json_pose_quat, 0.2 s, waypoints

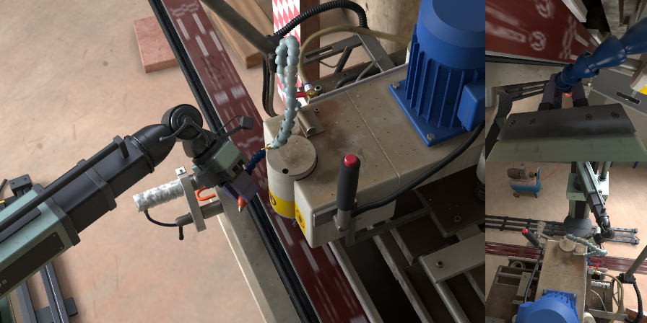R 628 56 980, 38 -68 -63, 43 -47 77, 19. Base. Camera 414 -734 2308, 15 54 -83, 93 -37 -8
{"arm": {"position": [0.628, 0.056, 0.980], "rotation": [0.425, 0.853, 0.292, 0.080], "gripper": 0.019}, "base": [0.000, 0.000, 0.000]}

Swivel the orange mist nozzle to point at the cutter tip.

{"arm": {"position": [0.630, 0.054, 0.981], "rotation": [0.425, 0.839, 0.323, 0.100], "gripper": 0.000}}
